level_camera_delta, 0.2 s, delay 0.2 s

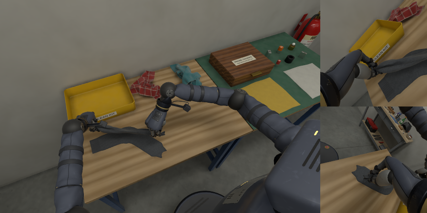R -21 769 401, -2 100 -3, -54 -3 -84, 0, tips 15 37 126, 24 48 125, 7 51 126, -10 43 56, -22 42 51. L -328 768 439, -1 100 6, 15 6 -99, 0, tips 14 -37 126, 25 -51 126, 7 -53 126, -10 -43 56, -22 -42 51. Base. Camera 875, -1 81 59, 100 1 0

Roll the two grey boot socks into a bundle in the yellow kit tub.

R503472537500500500500t502520493i497492497m498491495r500500500l500500500 L499473536500473500499t502479493i496509497m499509496r500500500l500500500 B500500500
